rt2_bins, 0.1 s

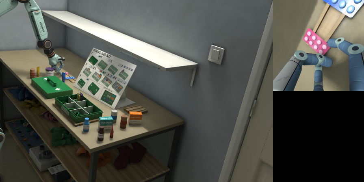R 535 -114 27, 53 -2 -85, -85 3 -53, 38, tips 0 21 119, 26 15 146, -26 15 147. Base. Camera -393 -2008 779, 62 69 -38, 77 -62 14

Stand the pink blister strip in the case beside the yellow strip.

0 128 128 128 128 128 128 186 128 128 127 128 128 128 128 128 128 128 128 128
